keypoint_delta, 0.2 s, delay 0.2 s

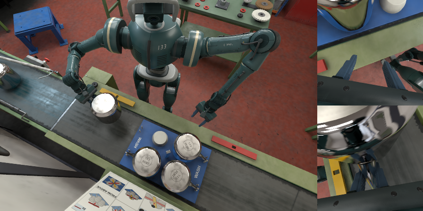R -364 851 421, 42 87 -28, -53 -1 -85, 21. L 238 876 332, -33 92 -20, -54 -1 84, 62. Base. Camera 965, 1 90 44, 100 -1 0

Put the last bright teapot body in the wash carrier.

R500500500491498481513498516 L500500500501501499501501499 B509559470
